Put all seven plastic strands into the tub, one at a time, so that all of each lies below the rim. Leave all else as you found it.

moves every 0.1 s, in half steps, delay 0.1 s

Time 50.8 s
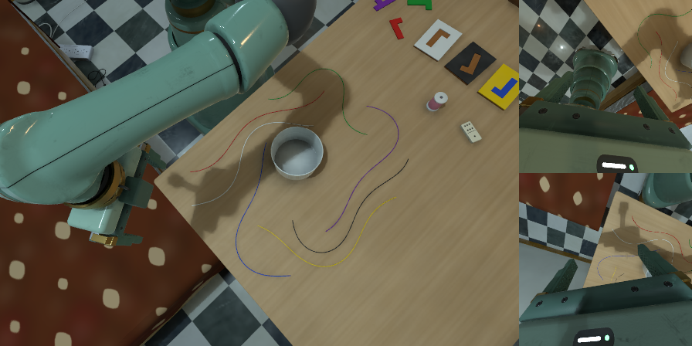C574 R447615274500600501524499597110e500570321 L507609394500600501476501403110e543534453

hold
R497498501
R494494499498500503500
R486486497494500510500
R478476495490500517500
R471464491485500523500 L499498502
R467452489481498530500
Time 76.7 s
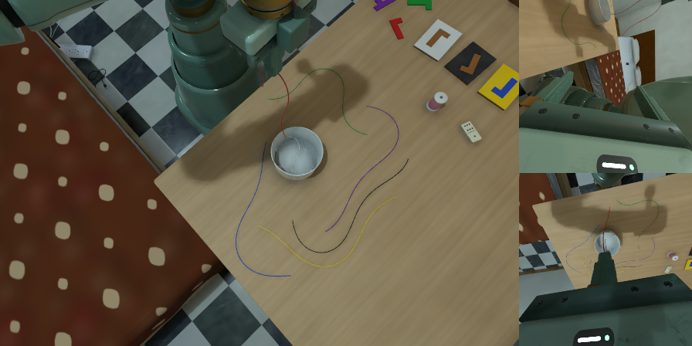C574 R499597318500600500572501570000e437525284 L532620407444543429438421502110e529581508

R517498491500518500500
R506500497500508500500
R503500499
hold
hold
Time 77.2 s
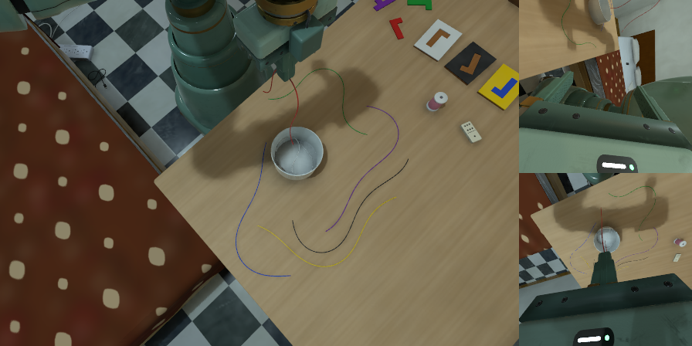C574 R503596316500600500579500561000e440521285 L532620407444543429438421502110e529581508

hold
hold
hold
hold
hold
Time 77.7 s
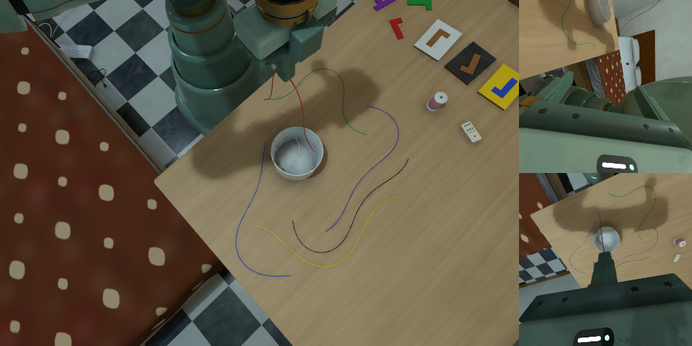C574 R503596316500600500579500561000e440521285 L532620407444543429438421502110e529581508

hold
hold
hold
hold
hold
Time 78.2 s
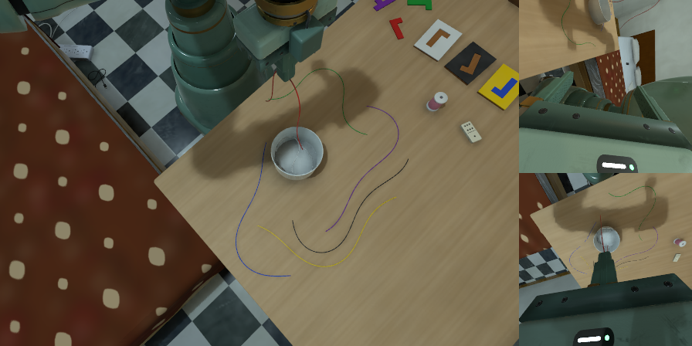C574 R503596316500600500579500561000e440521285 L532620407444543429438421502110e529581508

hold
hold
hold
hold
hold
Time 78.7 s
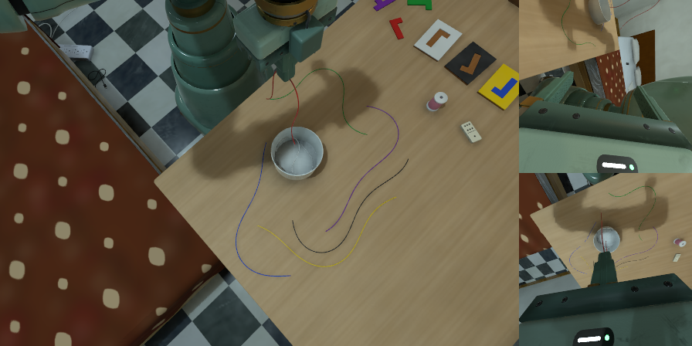C574 R503596316500600500579500561000e440521285 L532620407444543429438421502110e529581508

hold
hold
hold
hold
hold
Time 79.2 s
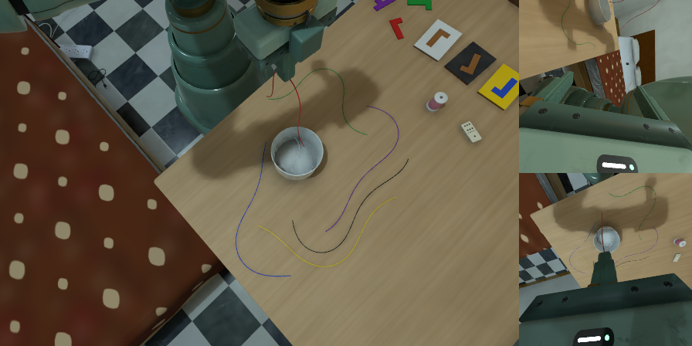C574 R503596316500600500579500561000e440521285 L532620407444543429438421502110e529581508

hold
hold
hold
hold
hold
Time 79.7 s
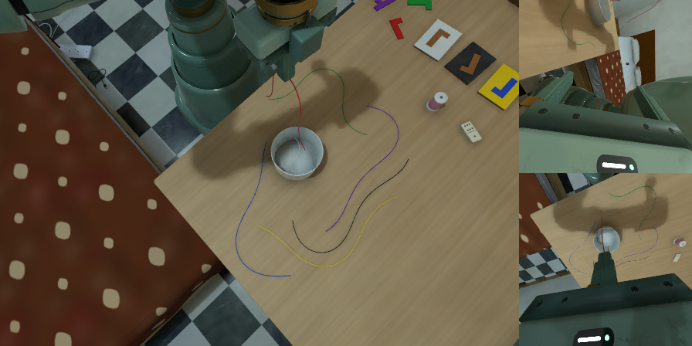C574 R503596316500600500579500561000e440521285 L532620407444543429438421502110e529581508

hold
hold
hold
hold
hold
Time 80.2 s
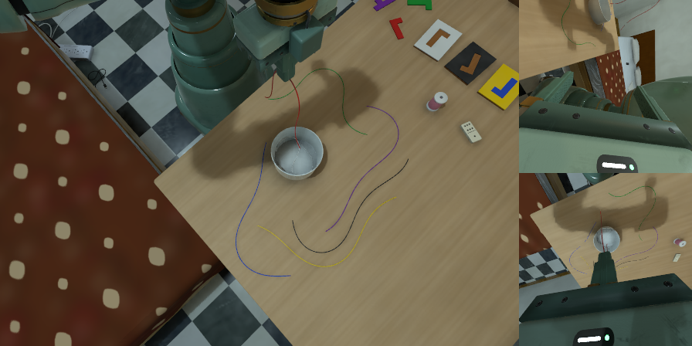C574 R503596316500600500579500561000e440521285 L532620407444543429438421502110e529581508

hold
hold
hold
hold
hold
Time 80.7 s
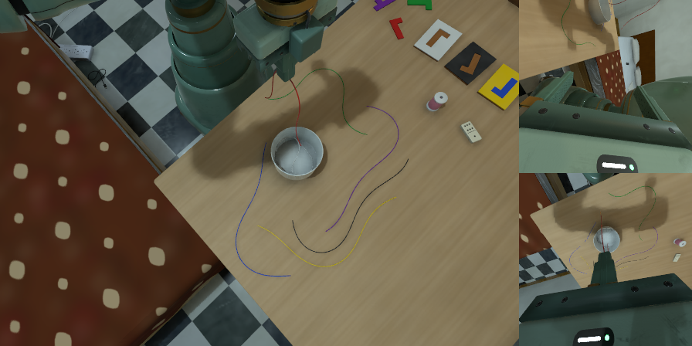C574 R503596316500600500579500561000e440521285 L532620407444543429438421502110e529581508

hold
hold
hold
hold
hold
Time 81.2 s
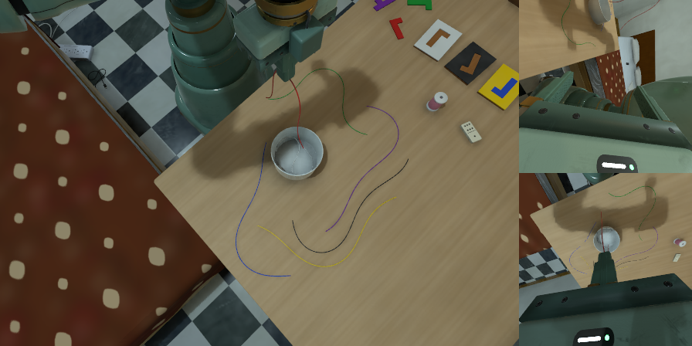C574 R503596316500600500579500561000e440521285 L532620407444543429438421502110e529581508

hold
hold
hold
hold
hold
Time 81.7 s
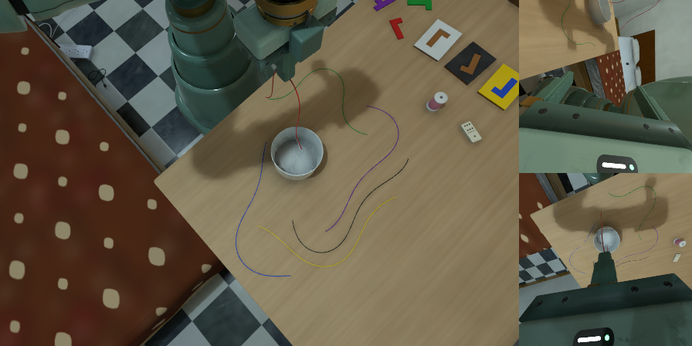C574 R503596316500600500579500561000e440521285 L532620407444543429438421502110e529581508

hold
hold
hold
hold
hold
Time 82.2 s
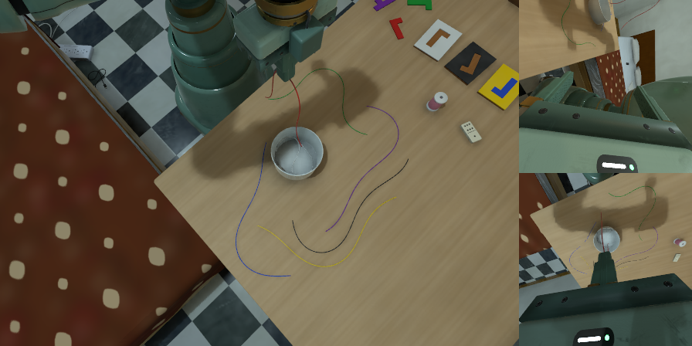C574 R503596316500600500579500561000e440521285 L532620407444543429438421502110e529581508

hold
hold
hold
R498522499500502500500
R500544496
R511548481
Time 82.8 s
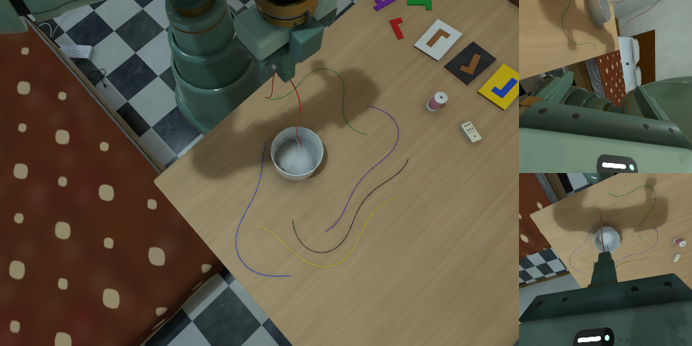C574 R503600316500600500580500560000e442522285 L532620407444543429438421502110e529581508

R523540467
R532524454
R538510448
R541502443
R539508446
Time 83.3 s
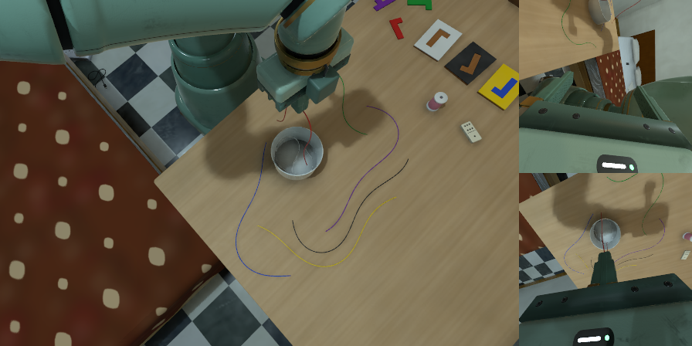C574 R509607307500600500580500560000e447522285 L532620407444543429438421502110e529581508

R530532459
R521556479498496499500e534520501
R514562519498474499500
R514556558499446497500e553502511
R513546583499416497500e571494521
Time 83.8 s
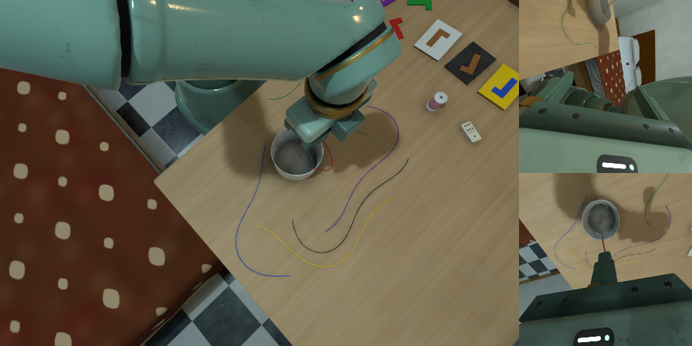C574 R517618301499600500572500569000e460524287 L532620407444543429438421502110e529581508

R509540590498394499500e577486529
R492536585500384500500e566484530
R465536572500382500500e533500514
R435528546500384500500e498498499
R412522518502386501500e468502487
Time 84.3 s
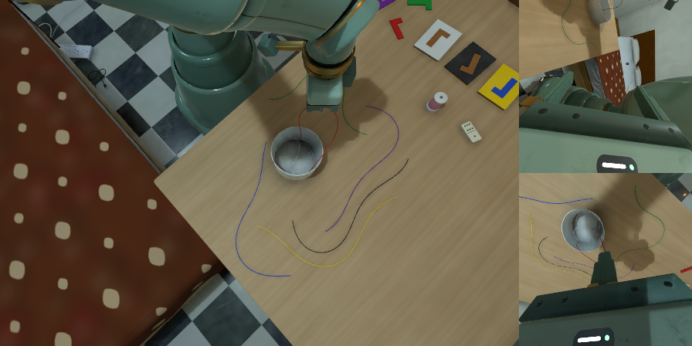C574 R516628320500600499494501600000e473522292 L532620407443543429438421502110e529581508

R408520485502386501500
R417518461500384500500
R431520439499384502500
R449522423499384502500
R477520414499386502500e445516488
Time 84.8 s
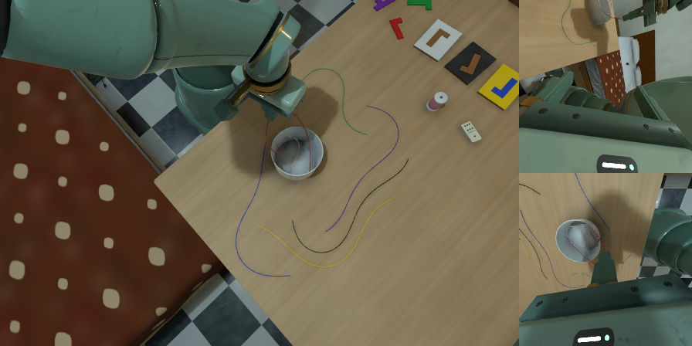C574 R495633315501600500411500545000e456524286 L532620407444543429438421502110e529581508

R499520410497388501500e472516493
R525526422497388501500e516516500
R545536443497386501500
R559548480498384499500
R561558513500386500500e619514532
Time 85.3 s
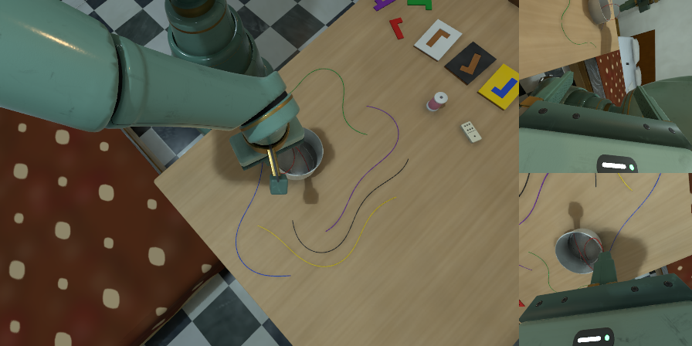C574 R497641296500600500415500448000e453529285 L532620407444543429438421502110e529581508

R541556530500412500500e661486564 Le500498500
R524532518499448497500e661468585
R512508500497480496500e598472563
Re534488526
hold
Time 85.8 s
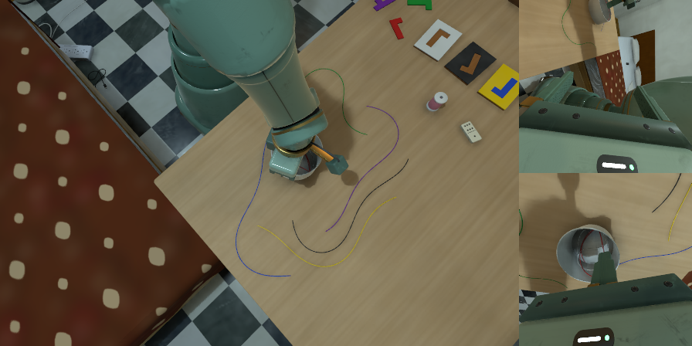C574 R506651299500600500463500407000e486526299 L532620407443543429438421502110e529580508

hold
hold
hold
hold
hold
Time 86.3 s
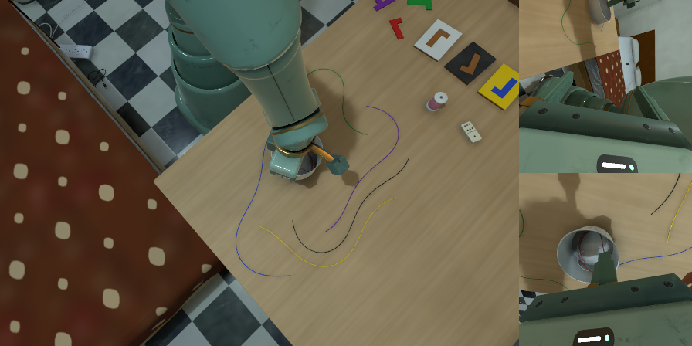C574 R506651299500600500463500407000e486526299 L532620407444543429438421502110e529580508

Re500498500 L500498500e501504503
R499496502e500498500 Le504510505
Re498498499 Le509514509
Re497500498 L498496499e510518510
Re495502497 Le512520511
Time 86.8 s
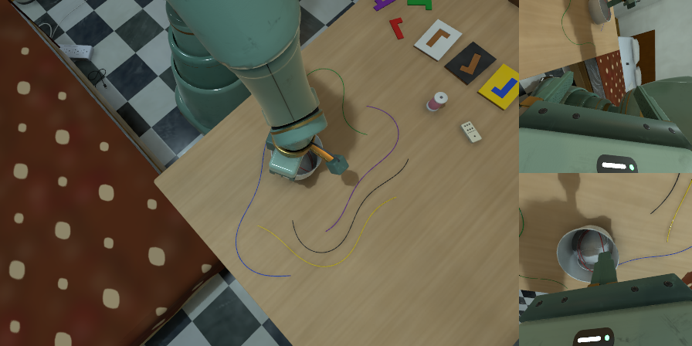C574 R506651299500600500463500407000e486526299 L532620407444543429438421502110e530583509

Re492502498 Le512522511
R498500499e490504497 Le514524512
Re489504496 Le513524510
Re489504496 Le511522509
Re492504498 L500498500e510518506
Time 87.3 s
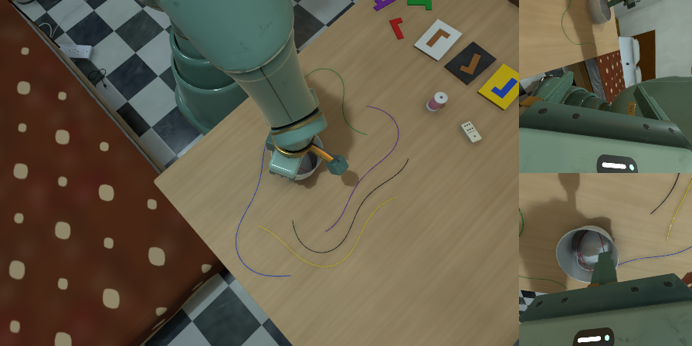C574 R506651298501600500463500407000e484527299 L532620407444543429438421502110e534589512

R497502501e494506499 L499502502e509514505
R499502502 Le505510503
hold
hold
L498500499
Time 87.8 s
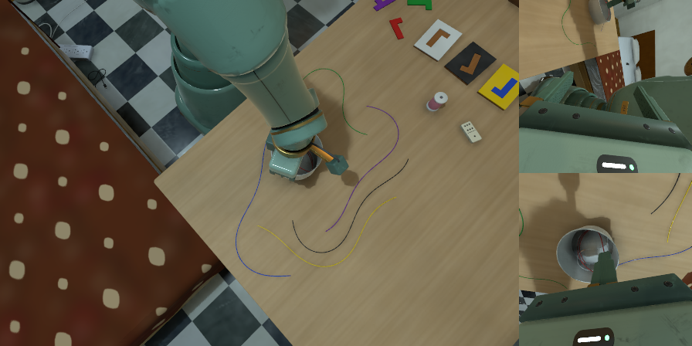C574 R506651299500600500463500407000e483527299 L532620407444543429438421502110e535591513

hold
hold
R505526507502474501500e495530484
R512550516502448501500e486560467
R525554521500442500500e490568469
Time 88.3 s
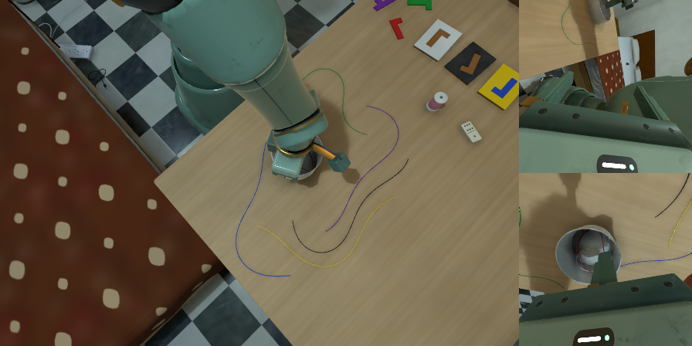C574 R507657300500600501480501402000e482534295 L532620407444543429438421502110e535591512

R532536520498452499518e503552486
R523518515500472500500
R510506508500490500500
hold
R497496501
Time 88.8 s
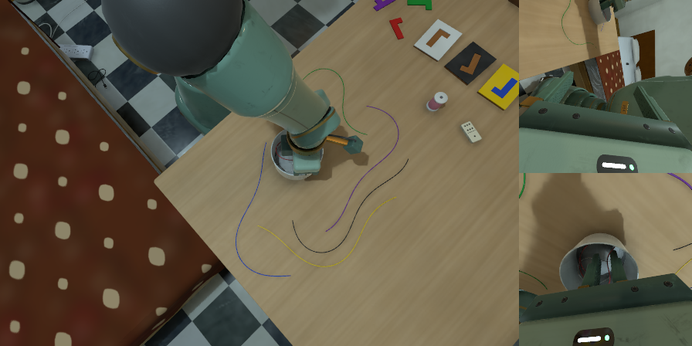C574 R512662303499600500503500400018e483541294 L532620407444543429438421502110e535591512

R499476502
R500454500
R500432500
R498418499500500500510
R499412502
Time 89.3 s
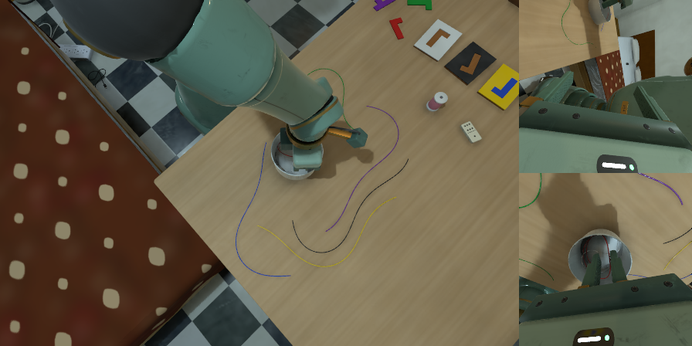C574 R512649303500600500502500400020e475531293 L532620407443543429438421502110e535591512

R499416502e456446505
R499432502e467456507
R500450500e476470505
R498474499
hold
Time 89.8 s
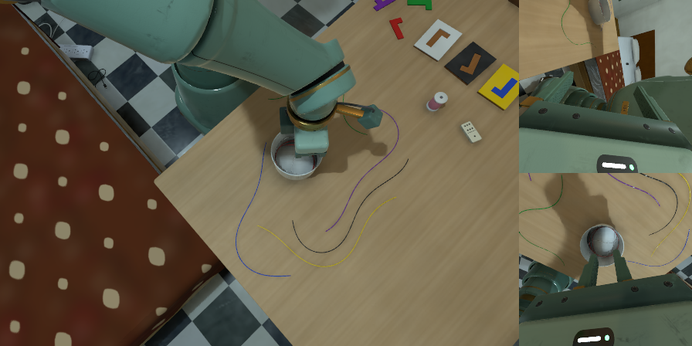C574 R512633303500600500503500400028e467522294 L532620407443543429438421502110e535591512

hold
hold
hold
R497496496500502500500
R495492484498508499500
R492488468495516497500
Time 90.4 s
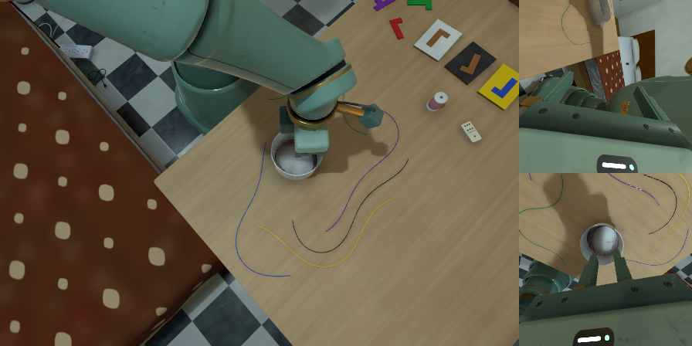C574 R511633302500600500502500400028e466521293 L532620407443543429438421502110e535591512

R487484454493524496500
R481478439491532495500e457492495
R472474427491540495500e447492493
R462472420490546494500e439494494
R454472417490552494500e435496494
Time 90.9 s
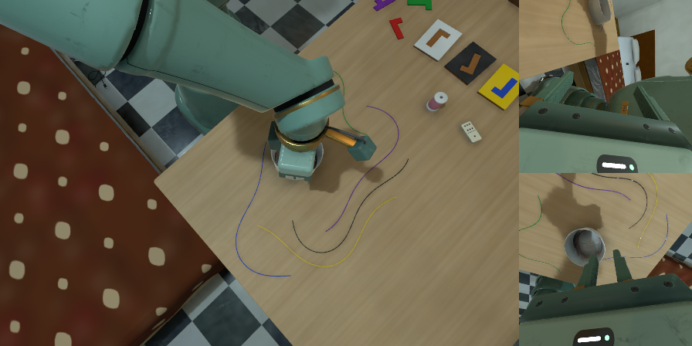C574 R507628287503600493474494404028e454519292 L532620407443543429438421502110e535591512

R445478417492558493500e430504493
R439484420495562493500e426510493
R432494428498562492500e426520493
R431504439499564493500e426528493
R431516450502564492500e433538493
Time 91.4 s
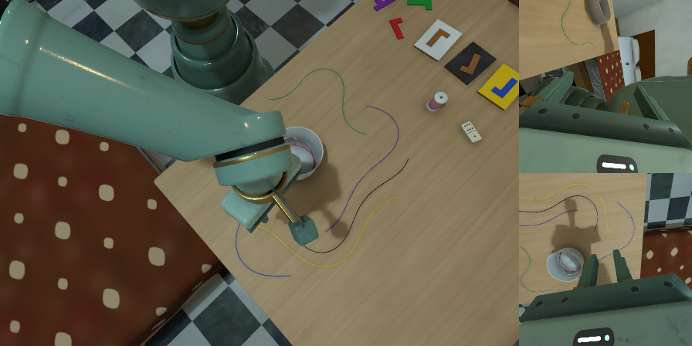C574 R492624267504599487428494430028e434523290 L532620407443543429438421502110e535591512

R437526465506562494500e440544492
R445534476507560495500e447548493
R454540488508556498500e458554493
R463544496510550499500e467554493
R476546503510544499500e474554493
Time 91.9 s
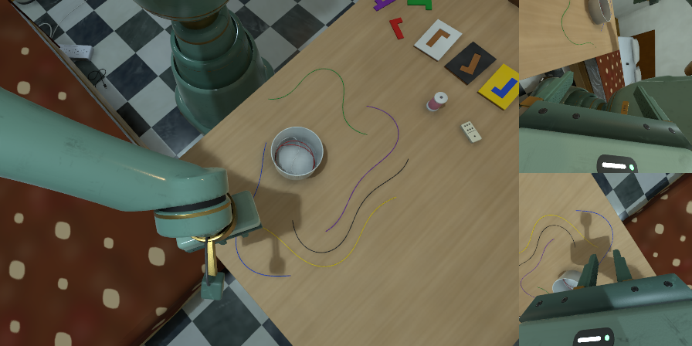C574 R478632260503600491403501477028e421536289 L532620407443543429438421502110e535591512

R484544507509538500500e483550493
R491540511509534500500e492544493
R496536511506528501500e497542494
R500530512506524501500e498536495
R502524508503518502500e503530495
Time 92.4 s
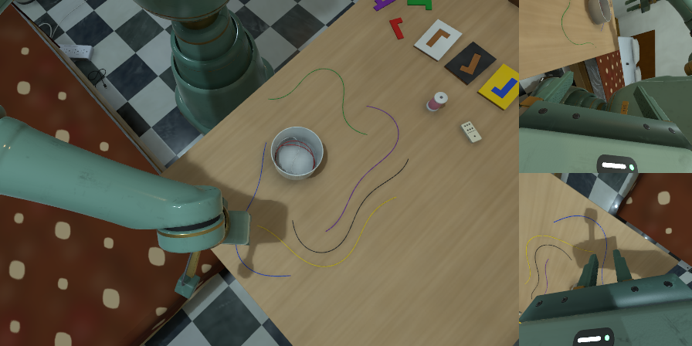C574 R475642262502600497400502506028e419546287 L532620407444543429438421502110e535591512

R503518506503514502500e504518497
R503510506502510501500e504514497
R502506505
R501500503500502500500
hold
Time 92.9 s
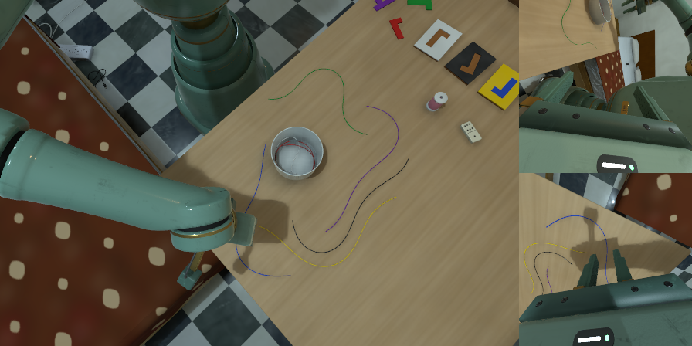C574 R476646264500600500402500518028e420551286 L532620407444543429438421502110e535591512

hold
R499526502500502500500
R499554506500506500500
R498570508500508500500
R501566507500508500500
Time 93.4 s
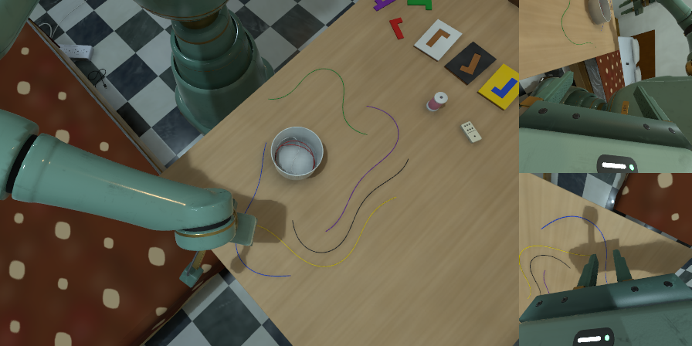C574 R476652264500600500402500520028e422553285 L532620407444543429438421502110e535591512

R499556506500508500500
R498544503498506499500
R499530502498504499500
R498518499
R500510500
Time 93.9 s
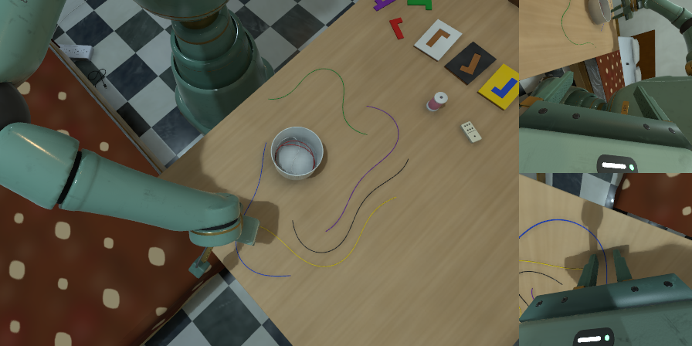C574 R476666266500600500404500527028e428559284 L532620407444543429438421502110e535591512

R500504500
R500502500500500500472
hold
hold
hold
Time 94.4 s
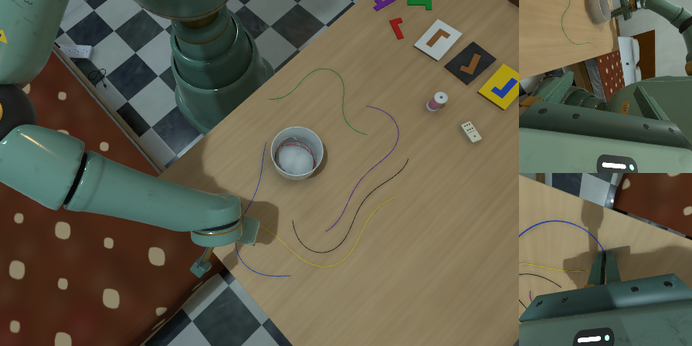C574 R476667265500600500404500527000e429559284 L532620407444543429438421502110e535591512

hold
hold
R500470500
R500436500
R501408503
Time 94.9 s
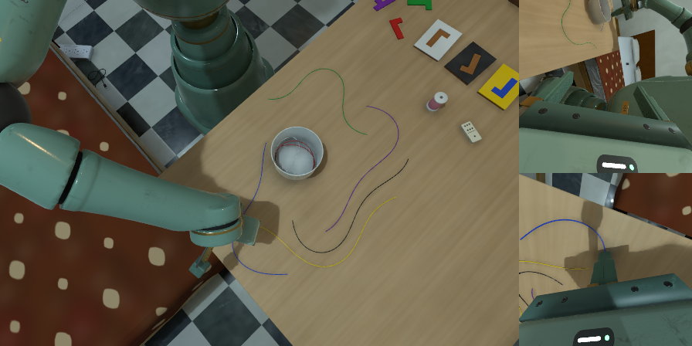C574 R476663265500600500404500527000e428559284 L532620407443543429438421502110e535591512

R505398507500496500500
R516392513500490500500
R527390522502482501500
R545390534502468501500e484486507
R561392547502456501500e500502500
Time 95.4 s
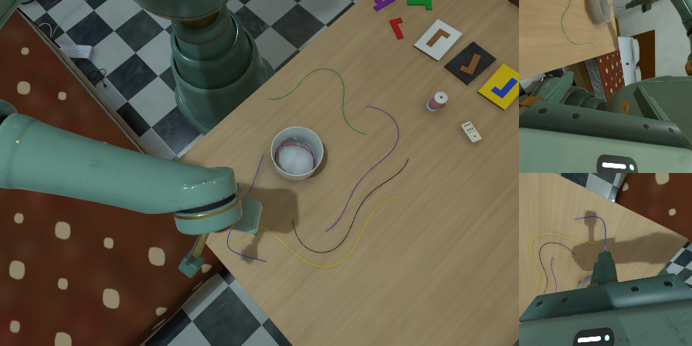C574 R481633270500600500401500513000e418548287 L532620407443543429438421502110e535591512

R576396561502446501500e524516490
R586396571502438501500e544526483
R591398576502434501500
R592400574500434500500
R582410566500440500500
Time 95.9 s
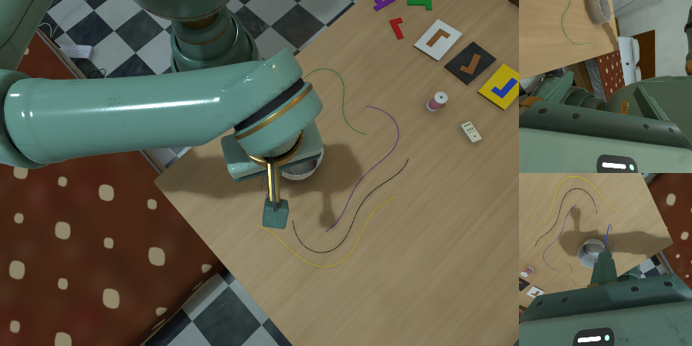C574 R500609285500600500406500466000e426552284 L532620407443543429438421502110e535591512

R569426557500450500500
R554452544503462499500
R538474530503472499500
R520490518500484500500
R509496509500492500500
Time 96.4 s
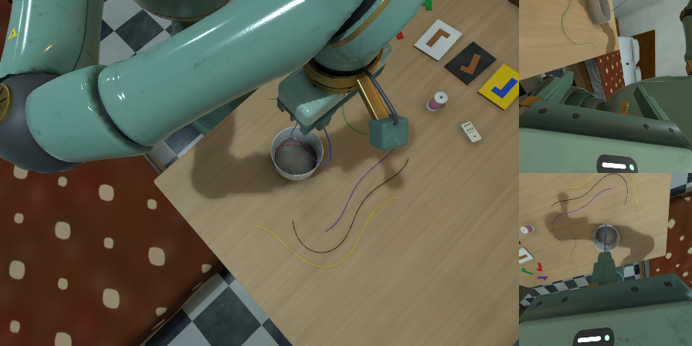C574 R515596296500600500424500435000e446561282 L532620407443543429438421502110e535591512

hold
hold
hold
hold
hold
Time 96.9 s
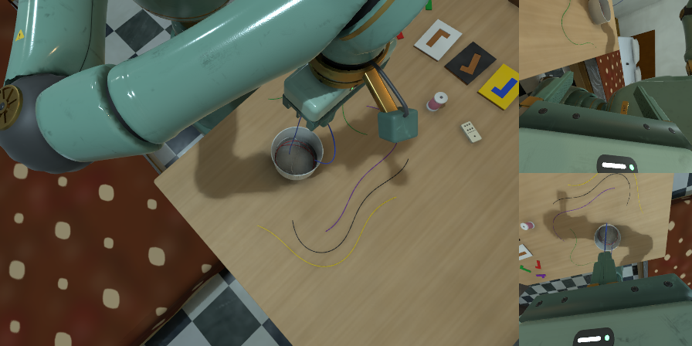C574 R515596297500600500426500433000e447561282 L532620407444543429438421502110e535591513

hold
hold
hold
hold
hold
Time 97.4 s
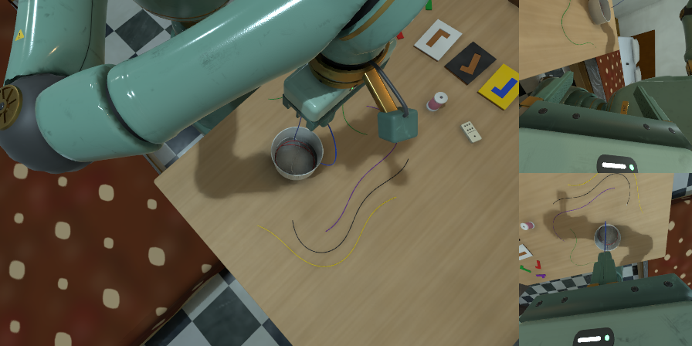C574 R515596297500600500426500433000e447561282 L532620407444543429438421502110e535591513

hold
hold
hold
hold
hold
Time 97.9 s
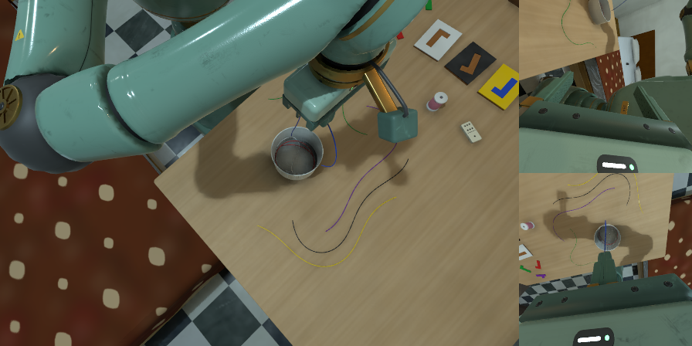C574 R515596297500600500426500433000e447561282 L532620407444543429438421502110e535591512

hold
hold
hold
hold
hold
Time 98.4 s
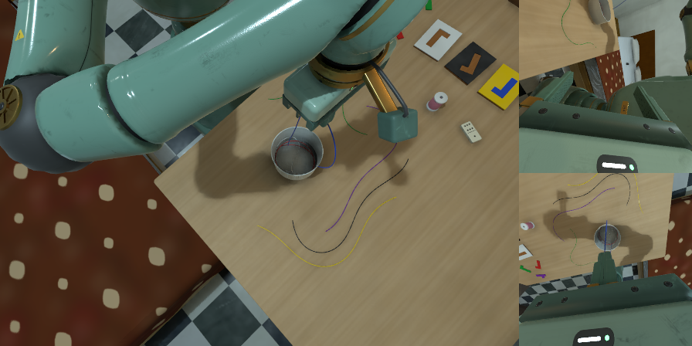C574 R515596297500600500426500433000e447561282 L532620407444543429438421502110e535591512

hold
hold
hold
hold
hold
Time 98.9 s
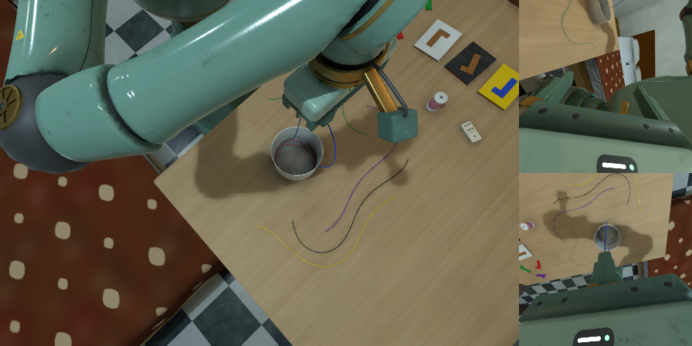C574 R515596297500600500426500433000e447561282 L532620407444543429438421502110e535591512

hold
hold
hold
hold
hold
